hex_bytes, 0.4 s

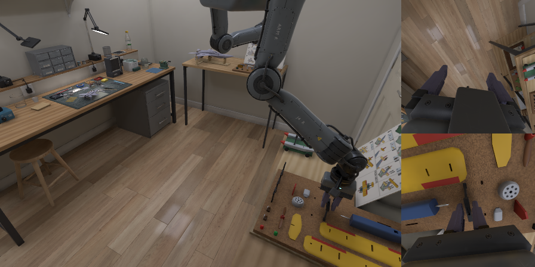R 467 650 538, 0 100 0, -87 0 50, 22. L 391 390 1433, 0 100 0, 38 0 -92, 94. Base. Camera 1534, 1 55 84, 100 -1 0

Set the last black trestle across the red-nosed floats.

7F77FF801800800800FFF800800800800800800000800800800
